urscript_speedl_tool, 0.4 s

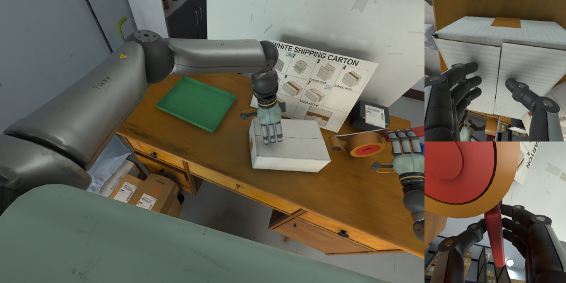R 659 549 372, 16 -6 98, -45 -90 2, 16, tips 0 -18 144, 23 15 146, 0 15 146, -23 16 147. L 225 575 405, 32 93 -17, 9 15 99, 37, tips 0 25 143, 23 -34 147, 0 -29 146, -23 -29 146. Base. Head 15 57. Camera 700, 0 84 54, 100 0 0

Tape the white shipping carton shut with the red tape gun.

speedl(in_tool([-0.001, -0.001, 0.000, 0.00, 0.00, 0.00]), a=5) # right
rq_move(253) # right
set_thumb([0.000, 0.000, 0.000]) # right
set_index([0.000, 0.000, 0.000]) # right
set_middle([0.000, 0.000, 0.000]) # right
set_ring([0.000, -0.002, -0.002]) # right
speedl(in_tool([-0.004, 0.001, 0.001, 0.00, 0.00, 0.00]), a=5) # left
rq_move(169) # left
set_thumb([0.000, 0.000, 0.000]) # left
set_index([0.000, 0.000, 0.000]) # left
set_middle([0.000, 0.000, 0.000]) # left
set_ring([0.000, 0.000, 0.000]) # left
set_base([0.000, 0.003, 0.004])
set_head([0.00, 0.00])
